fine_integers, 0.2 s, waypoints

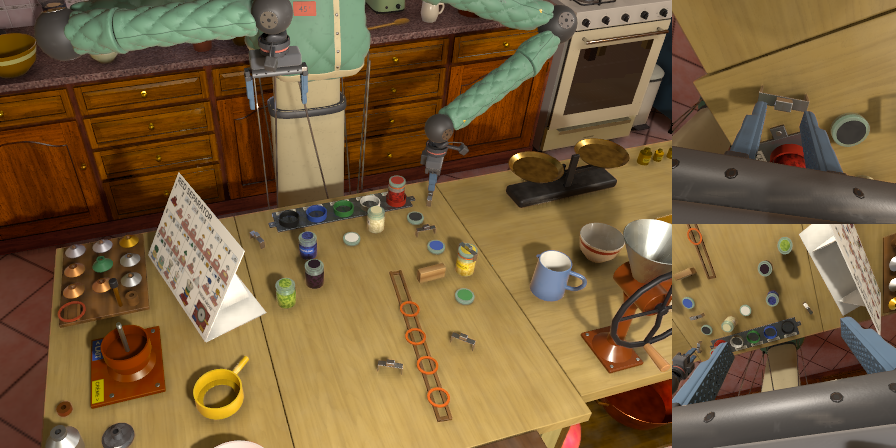R 613 -190 578, 0 0 -100, 0 -100 0, 110. L 366 325 74, 0 0 -100, 89 -46 0, 36. Base. Camera 1899 -335 1297, -74 16 -65, 22 98 0
61273,-18975,57821,31392,-5,-35,11000,36611,32460,7447,26843,16306,47,3557,0,0,0

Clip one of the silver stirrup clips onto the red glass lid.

61278,-18983,57820,31402,2,-20,11000,36456,32340,5722,26768,16421,24,3557,23,-6,0
